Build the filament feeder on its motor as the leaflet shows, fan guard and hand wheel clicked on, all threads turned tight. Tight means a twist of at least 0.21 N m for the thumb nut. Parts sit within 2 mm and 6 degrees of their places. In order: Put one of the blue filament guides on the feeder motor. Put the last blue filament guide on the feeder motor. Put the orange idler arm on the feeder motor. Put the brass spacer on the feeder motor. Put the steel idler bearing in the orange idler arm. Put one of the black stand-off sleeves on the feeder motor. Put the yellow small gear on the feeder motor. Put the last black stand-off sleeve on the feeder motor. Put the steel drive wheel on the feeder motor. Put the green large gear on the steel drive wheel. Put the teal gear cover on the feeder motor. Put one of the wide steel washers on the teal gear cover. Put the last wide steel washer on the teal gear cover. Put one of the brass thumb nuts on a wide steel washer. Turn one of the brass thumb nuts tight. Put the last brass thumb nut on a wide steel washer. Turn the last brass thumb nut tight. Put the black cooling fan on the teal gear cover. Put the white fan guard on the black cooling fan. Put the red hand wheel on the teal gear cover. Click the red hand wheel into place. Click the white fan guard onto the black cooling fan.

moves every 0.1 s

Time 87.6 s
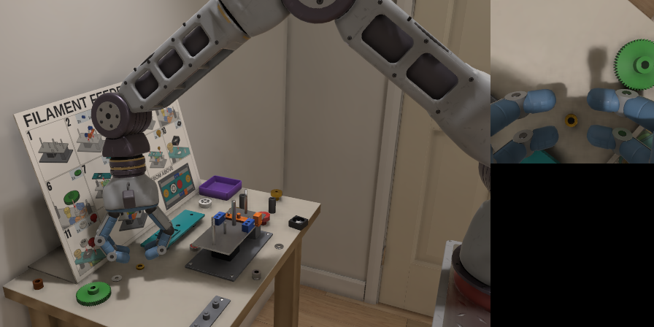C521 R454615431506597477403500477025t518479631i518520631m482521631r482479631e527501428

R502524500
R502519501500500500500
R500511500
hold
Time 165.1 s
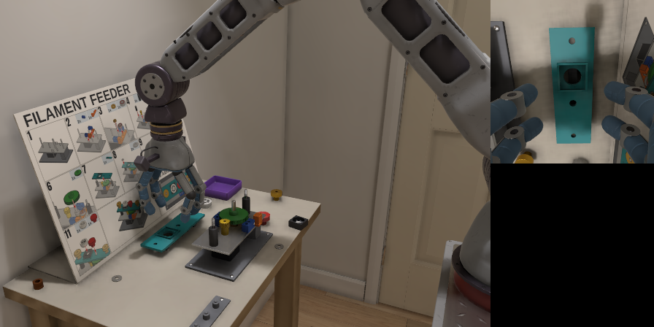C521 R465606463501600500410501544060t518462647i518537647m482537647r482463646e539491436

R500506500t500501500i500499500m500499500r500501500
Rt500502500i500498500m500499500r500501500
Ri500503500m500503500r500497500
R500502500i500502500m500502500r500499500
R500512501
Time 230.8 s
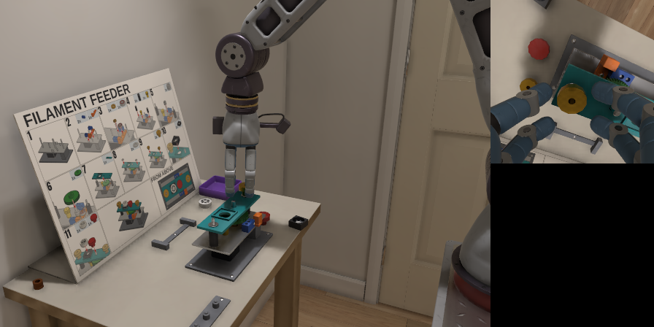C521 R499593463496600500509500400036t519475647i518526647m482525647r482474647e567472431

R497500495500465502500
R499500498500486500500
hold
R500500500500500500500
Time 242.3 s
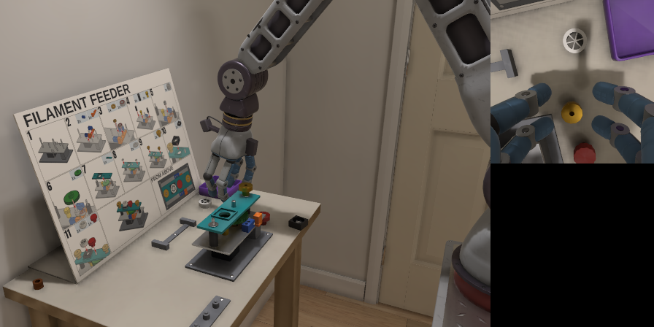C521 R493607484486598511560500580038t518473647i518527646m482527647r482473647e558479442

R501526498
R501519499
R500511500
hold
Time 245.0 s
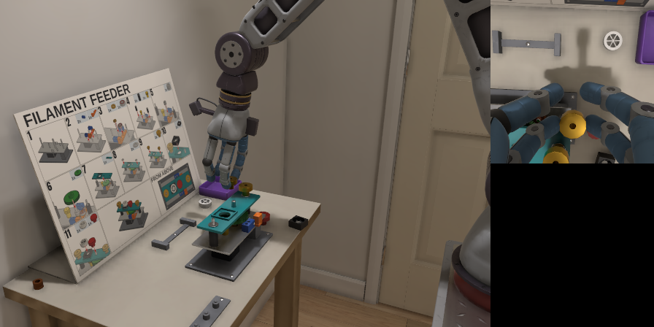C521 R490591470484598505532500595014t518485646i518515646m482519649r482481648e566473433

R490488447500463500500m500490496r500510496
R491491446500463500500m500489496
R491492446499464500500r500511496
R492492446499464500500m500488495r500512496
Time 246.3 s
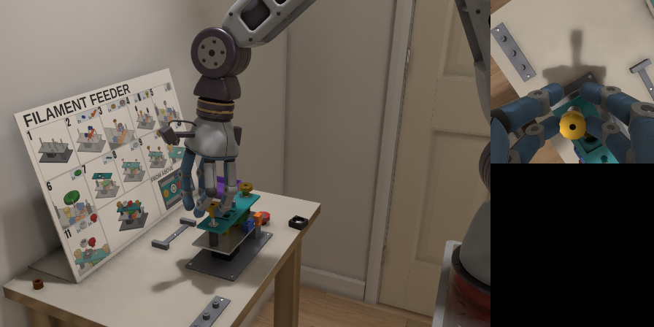C521 R484588431486598490445501583014t518485646i518515646m482518647r482482648e567471421

Rm500482493r500518493
R499500501r500518493
Rm500481492
Rm500480492r500519492
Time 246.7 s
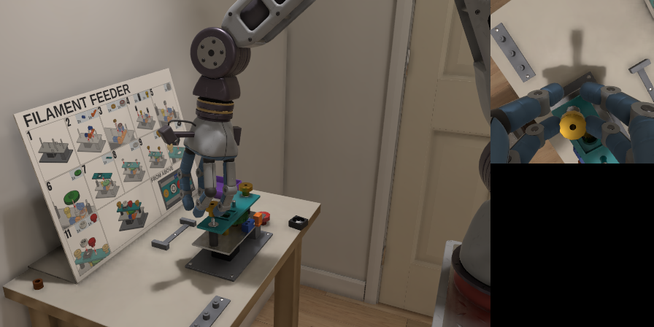C521 R483588432486598490445501583014t518485646i518515646m482518647r482482647e566471421

Rr500520492
Rm500479492
Rr500521491
R500502500m500478491
R500504500r500522491
R500506500m500477490
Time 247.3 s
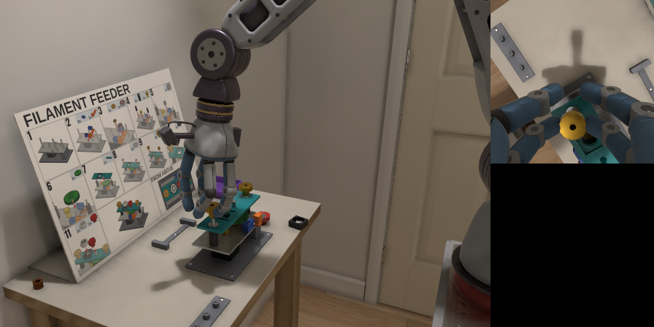C521 R483589432486598490445501583014t518485646i518515646m482518647r482482647e566471421

R500506500r500523490
R500507500m500476490
R500505500
R500503500m500475489r500524489
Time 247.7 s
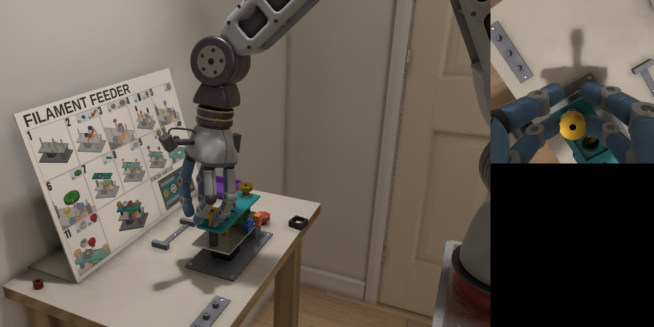C521 R483591432486598490445501583014t518485646i518515646m482518647r482482647e565472421

hold
Rm500474489r500525489
Rr500526489
Rt500496500i500504500m500478489r500521489
Rt500492500i500508500m500482490r500518490
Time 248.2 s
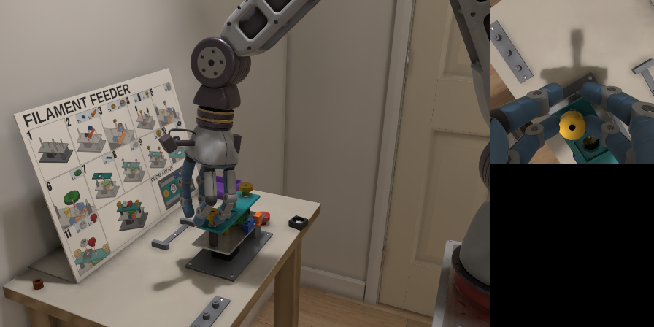C521 R483592432486598490445501583016t518484646i518516646m482518647r482482647e565472421

Rt500490500i500510500m500486491r500514491
Rm500488492r500513491
Rm500489494r500512493
Rm500490495r500511494
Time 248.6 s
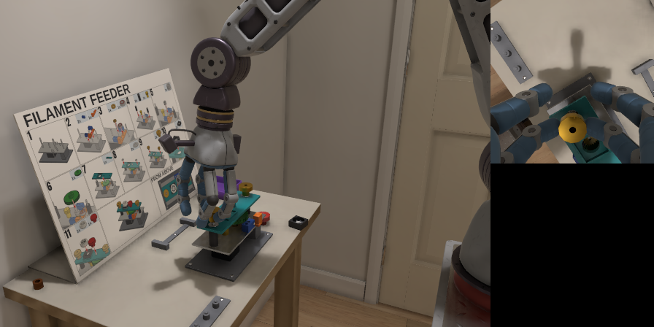C521 R483592432486598490445501583035t518474646i518525646m482518644r482482643e564472421

Rm500491496r500509496
Rm500492497r500508497
Rm500493497r500507498
Rm500495498r500506499
Rm500496499r500504500
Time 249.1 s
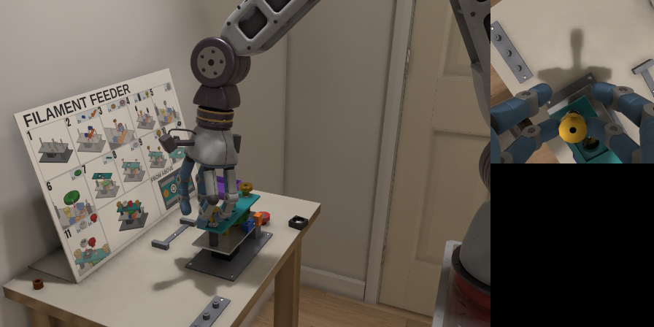C521 R483592432486598490445501583035t518474646i518526646m482519644r482481643e565472421

Rm500497500r500503500
Rm500498500r500502500
Rm500499501r500501501
Rm500500501r500500501
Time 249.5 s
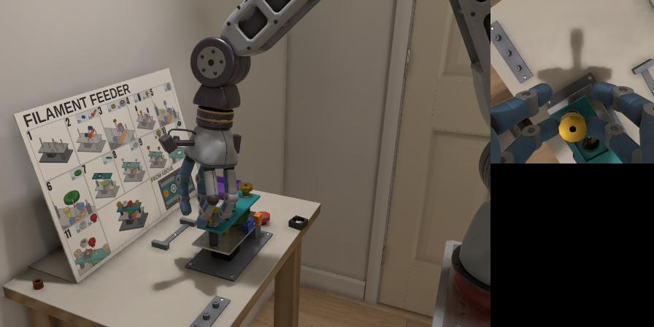C521 R483592432486598490445501583035t518474646i518526646m482520645r482480645e565472421

Rm500501501r500499501
Rm500502501r500499501
Rm500503501r500498501
Rm500504501r500496501
hold
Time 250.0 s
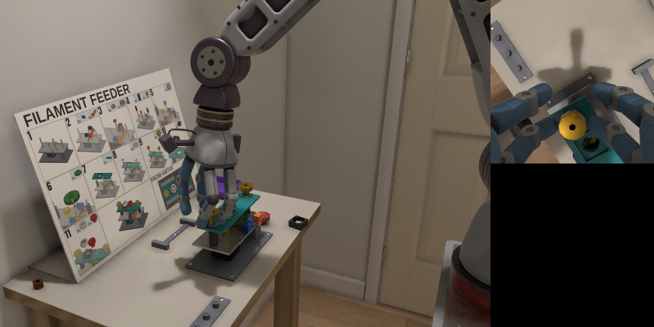C521 R483592432486598490445501583035t518474646i518526646m482523647r482477647e565472421

Rm500503500r500497500
hold
R502500501502495498500t500503500i500497500m500496500r500504500
R505501504505487495500t500504500i500495500r500505500
R506502505508481492500t500504500m500495500r500505500
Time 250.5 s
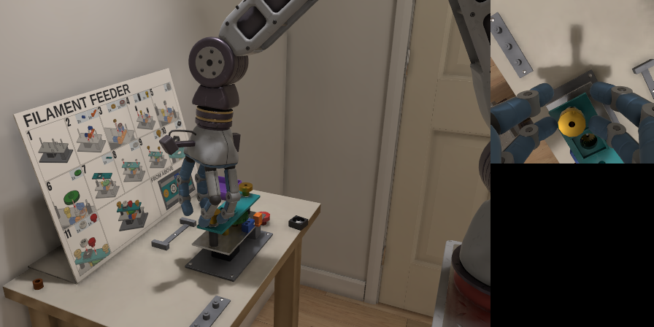C521 R484592432490599492438500579031t518477646i518524646m482522647r482478647e564472421

R507503505509479491500t500504500i500495500m500496500r500504500
R506502503507471494500t500500501i500499500m500499500r500501500
R503501502504456498500t500504499i500494498m500494498r500506498
R501500501501444500500t500501500i500499500m500499500r500501500
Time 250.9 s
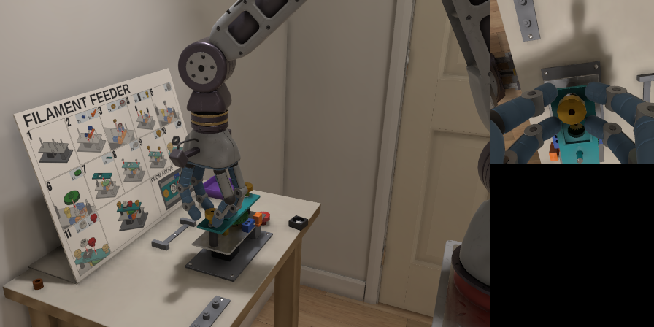C521 R487593434499600500411500545024t518479647i518519646m482519646r482481646e561473420

R500500500500440500500i500499500m500499500r500502500
R500500500500439500500t500504499i500495499m500495499r500505499
R500500500500439500500t500500501i500501500m500500501r500500501
R500500500500439500500t500503499i500496499m500495499r500504499
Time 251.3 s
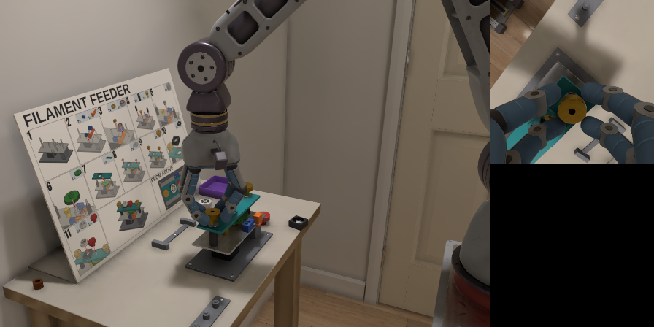C521 R487593434500600500407500462017t518483646i518516645m482515646r482485646e561473420

R500500500500439500500t500499501i500502501m500503501r500497501
R500500500500439501500
R500500500500439501500
R500500500500439500500r500498500
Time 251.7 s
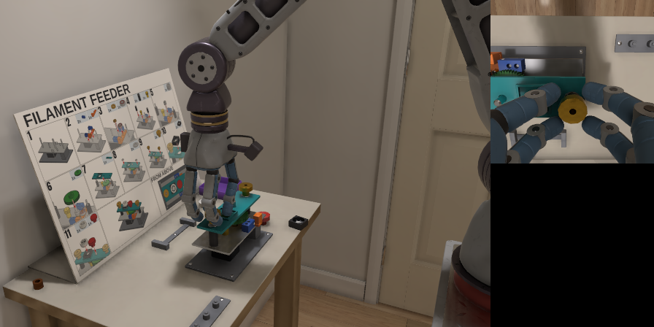C521 R487593434500600500458500409019t518482647i518517646m482517646r482483647e561473420

R500500500500439500500
R500500500500439500500
R500500500500439500500
R499500500500439500500
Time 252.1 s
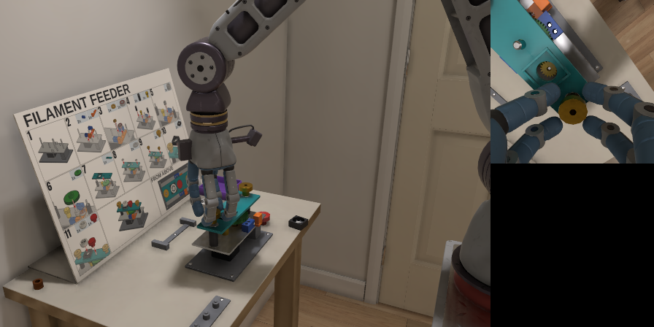C521 R487592434500600500542500409020t518482647i518518646m482518647r482482646e561473420

R500500500500439501500
R500500500500452501500
R500500500500475500500
hold
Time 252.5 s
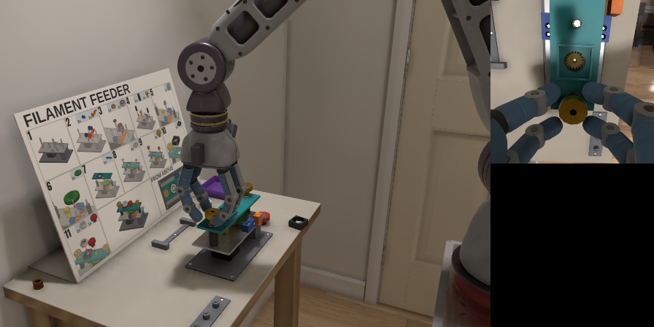C521 R487593434500600500592500461020t518482647i518518646m482518647r482482646e561473420

R500500500500499500500
hold
hold
R500500500500501500500t500504500i500497500m500496500r500503500
R501500500500502500500t500506500i500496500m500495500r500505500
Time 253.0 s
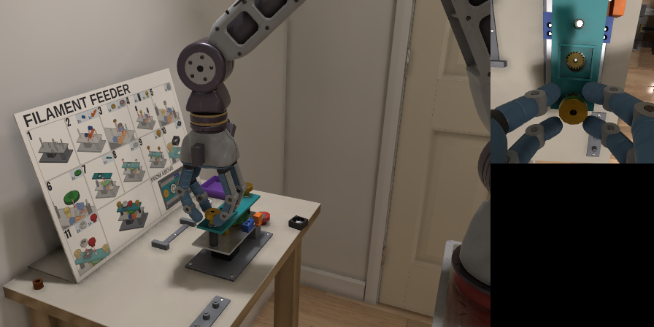C521 R487593434500600500593500463019t518483647i518517646m482517647r482482646e561473420

R501501500500503500500t500506500i500496500m500495500
R500501500500503500500t500506500i500496500m500495500r500505500
R500501500500503500500t500506500i500496500m500495500r500505500
R500500500500504500500t500506500i500496500m500495500r500505500
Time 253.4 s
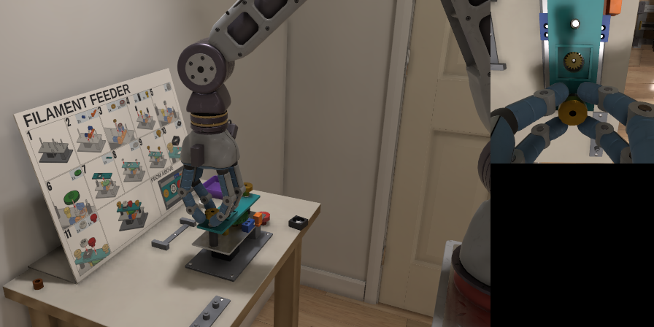C521 R487593434500600500591500460006t518490647i518512646m482512647r482488647e561473420

R500500500500508500500t500506500i500496500m500500499r500505500
R500500500500514500500i500496500r500505500
R500500500500532500500t500502499i500499500m500497499r500501499
R500500500500550500500t500507496i500491496m500487496r500509496
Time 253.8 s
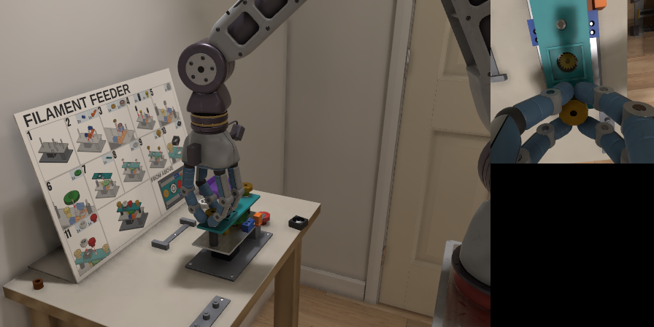C521 R487593434500600500584500446000t519495648i518509647m482512647r482492647e561473420

R500500500500560500500t500513493i500483491m500478491r500518491
R500500500500563500500t500517490i500477487m500474486r500523487
R500499500500563499500m500478488
R500500500500562499500r500521488
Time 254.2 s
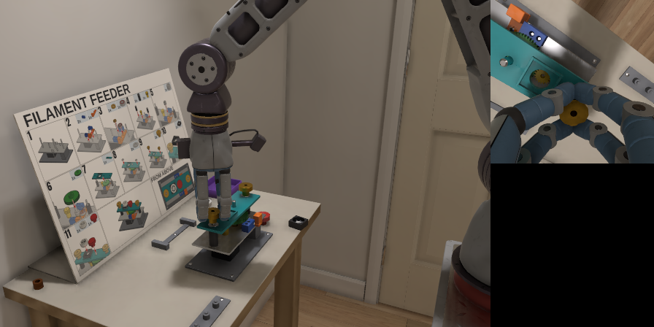C521 R487593434500600500516500401000t519497646i518508645m482506645r482495645e561473420

R500500500500562500500t499512493i500481490
R500500500500563500500
R500499500500563500500
R500500500500563500500
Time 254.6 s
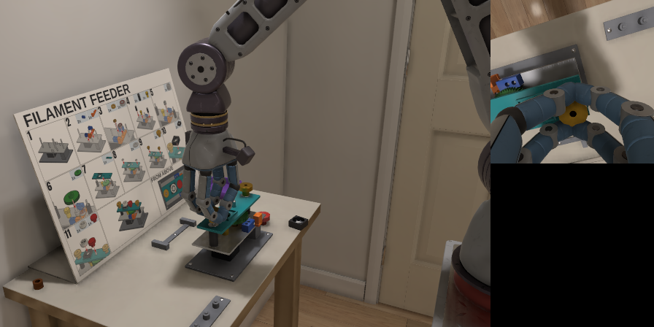C521 R487593434500600500426500433000t519500644i518505645m482503644r482497644e561473420

R500500500500562500500
R500500500500562500500
R500500500500563500500
R500500500500563500500
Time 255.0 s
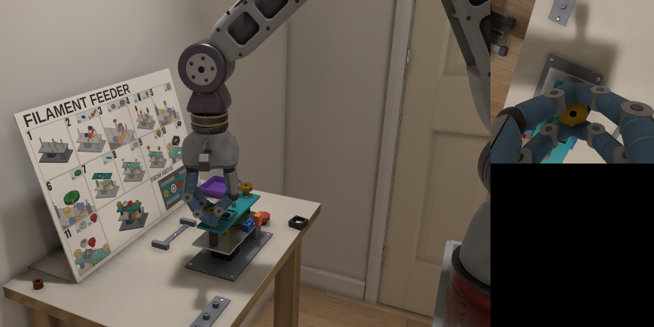C521 R487593434500600500401500514000t519500644i518505645m482503644r482497644e561473420

R500500500500563499500
R500499500500562499500
R500500500500562500500
R500500500500562500500
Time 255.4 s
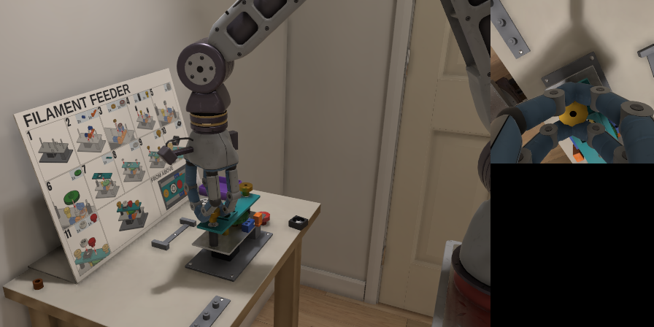C521 R487593434500600500448500585000t519500644i518505645m482503644r482497644e561473420

R500500500500563500500
R500500500500563500500
R500500500501563500500
R500500500500562499500
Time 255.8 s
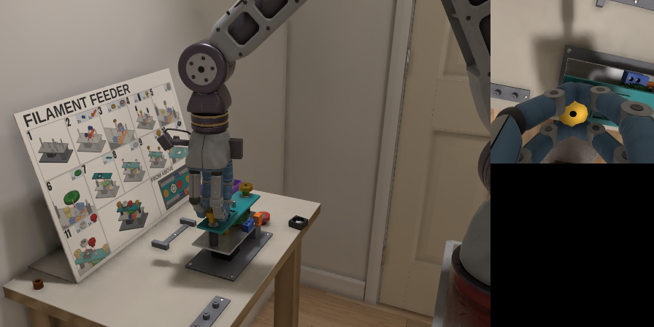C521 R487593434500600500533500594000t519500644i518505645m482503644r482497644e561473420

R500499500500562499500
R500500501500563500500
R500500500501563500500
R500500500500558500500
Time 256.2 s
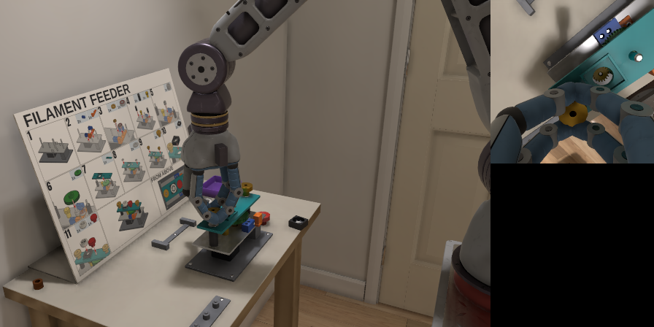C521 R487593434500600500594500534000t519500644i518505645m482503644r482496644e561473420

R500500500500538500500
hold
Rt499510495i500484492m500485492r500516492
Rt499508497i500487494m500488495r500512494
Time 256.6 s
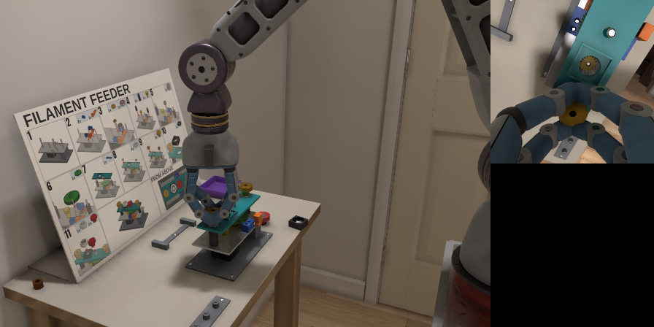C521 R487593434500600500600500501000t520500644i518505645m482503644r482496644e561473420

Ri500488494m500489495
R500499500500499500500t499502498i500493496m500495497r500507496
R500499500500496500500t499491500i500503500m500506500r500496500
R500500500500489500500t499484501i500511501m500514502r500488501
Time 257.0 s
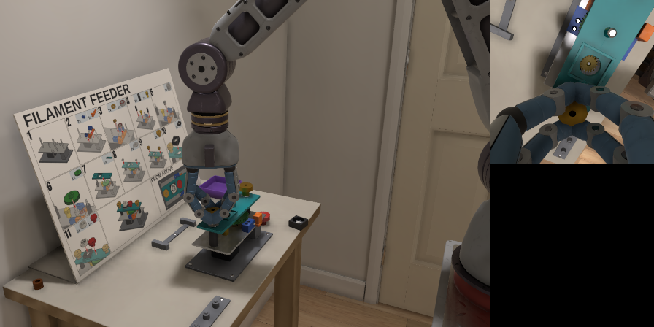C521 R487593434500600500600500503000t520498644i518505644m482503644r482496644e561473420

R500500500500480500500t499484502i500513502m500515503r500486502
R500500500500464500500t499488502i500511502m500514503r500487502
R500500500500448500500t500496501i500505501m500507501r500494501
R500500500500440500500i500501500m500501500r500499500
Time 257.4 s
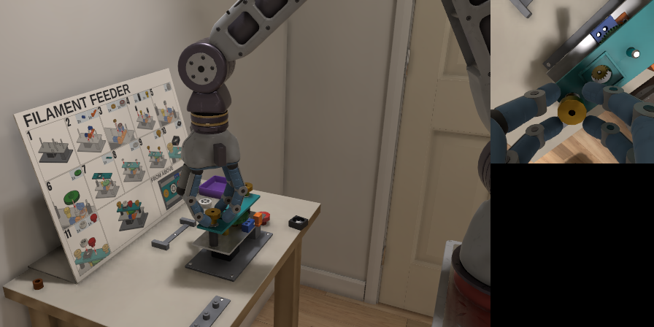C521 R487593434500600500592500539020t518482647i518517646m482518647r482482646e561473420

R500500500500438500500t500501500i500499500r500501500
R500500500500438500500t500501500
R500500500500437500500
R500500500500437501500m500499500
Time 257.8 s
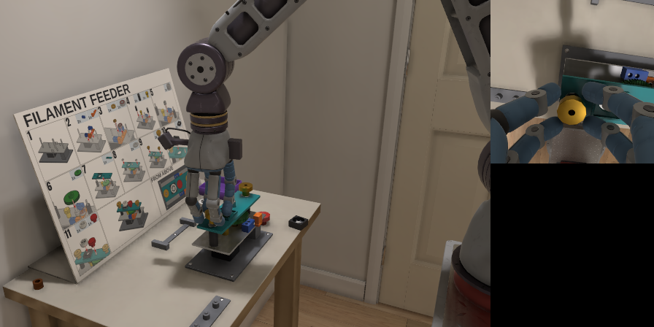C521 R487593434500600500529500596019t519482647i518517646m482518647r482483646e561473420

R500500500499438501500
R500500500499438500500
R500500501500438500500
R500500500500438500500
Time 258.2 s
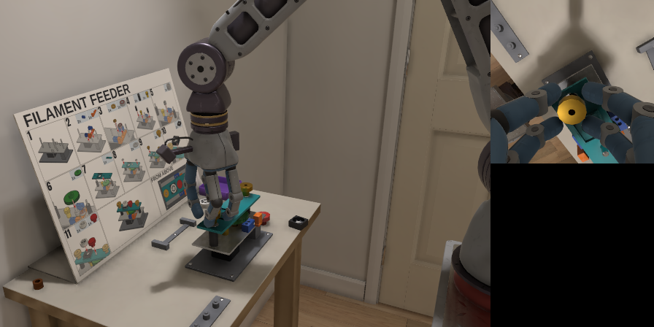C521 R487593434500600500436500576018t519483647i518517647m482517647r482483646e561473420

R500500500500438500500
R500500500500437500500
R500500500500437501500
R500500500500438501500
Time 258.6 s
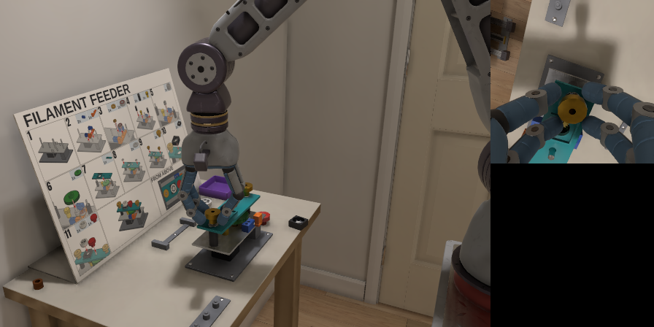C521 R487593434500600500400500499018t519483647i518517647m482517647r482483646e561473420

R500500500500438500500
R500500500500438500500
R500500500500438500500
R500500500500438500500
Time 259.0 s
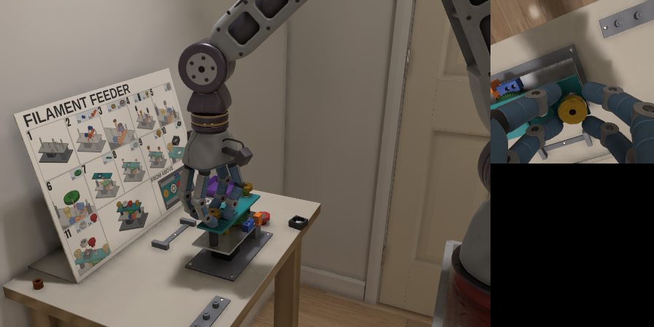C521 R487593434500600500437500422018t519483647i518517647m482517647r482483646e561473420

R500500500500437500500
R500500500500437500500
R500500500500438500500
R500500500500438500500
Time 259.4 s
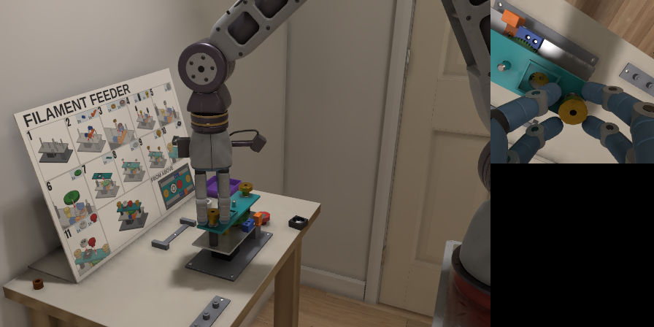C521 R487593434500600500520500402018t519483647i518517647m482517647r482483646e561473420

R500500500500438500500
R500500500500438500500
R500500500500442500500
R500500500500462500500
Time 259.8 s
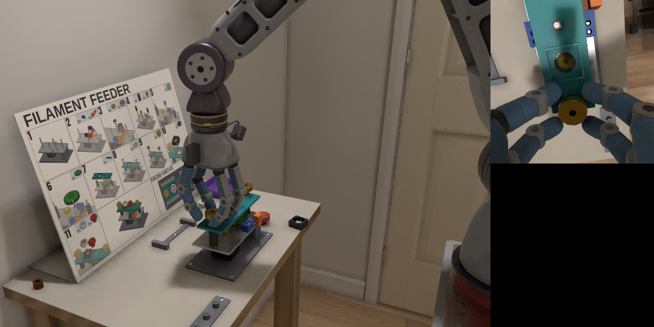C521 R487593434500600500587500451018t519483647i518517647m482517647r482483646e561473420

R500500500500484501500
hold
hold
R500500500500502499500t500502500i500498500m500498500r500501500
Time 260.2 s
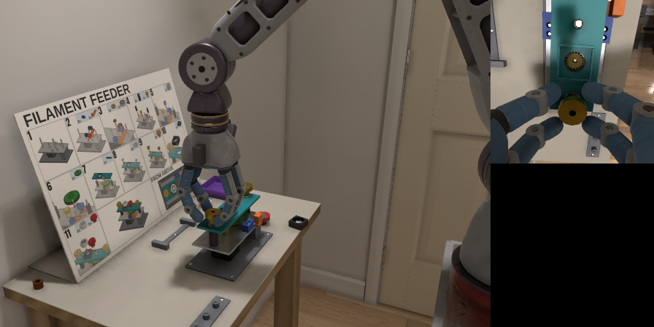C521 R487593434500600500593501464018t519483647i518517647m482517647r482483646e561473420

R500501500500503499500t500505500i500495500m500495500r500504500
R500501500500503500500t500505500m500495500
R500501500500503500500t500505500i500495500m500495500r500504500
R500500500500503500500t500505500i500495500m500495500r500504500
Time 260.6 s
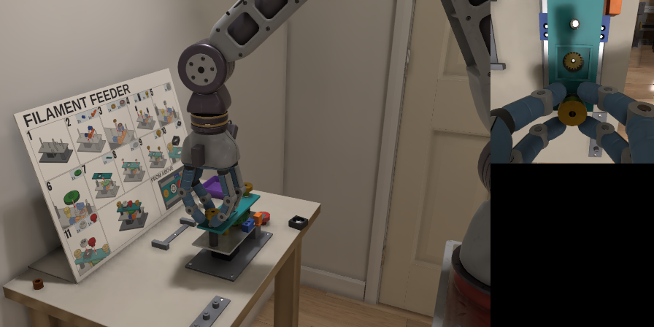C521 R487593434500600500592500460009t519488647i518512647m482512647r482486646e561473420

R500500500500503500500t500505500i500495500m500495500r500504500
R500500500500507500500t500505500i500495500m500499500r500504500
R499500500500514500500t500505500i500495500m500500499r500505500
R499500500500533500500r500505500
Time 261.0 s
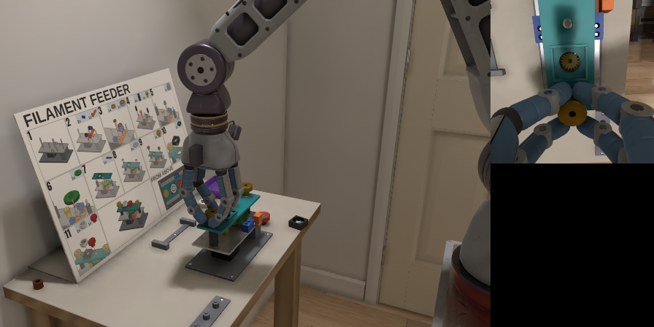C521 R487593434500600500588500453000t519493647i518508647m482511647r482490647e561473420

R500500500500551500500i500500499r500505500
R500500500500560500500t500506498i500492497m500492498r500505498
R500500500500562500500t500512494i500483492m500483493r500513493
R500500500500563500500t500518490i500475486m500476488r500520488
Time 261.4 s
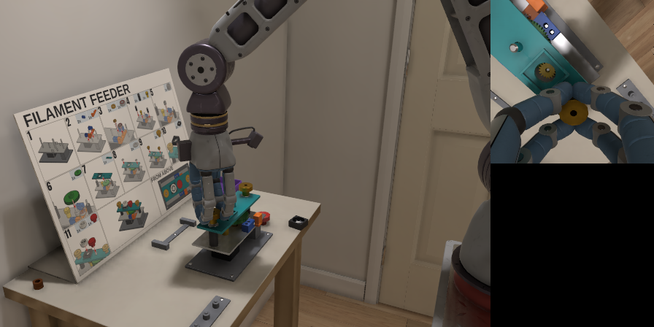C521 R487593434500600500527500404000t519495647i518507647m482508646r482495646e561473420

R500500500500563500500t500518489i500474485m500477487r500521487
R500499500500562500500m500477488
R500499500500562500500
R500499500500563500500t499516491i500477487m500480489r500517490
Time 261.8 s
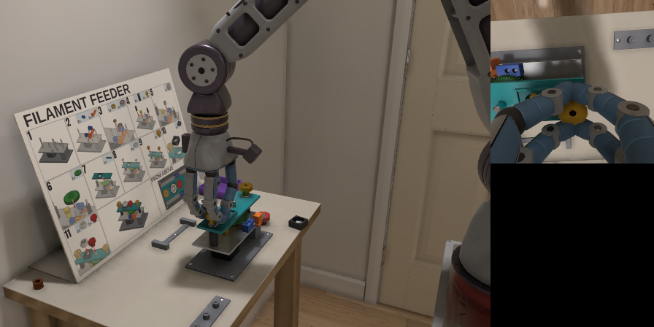C521 R487593434500600500443500418000t520497646i518504646m482505645r482499643e561473420

R500499500500563500500
R500499500500563500500
R500499500500563500500
R500499500500563500500
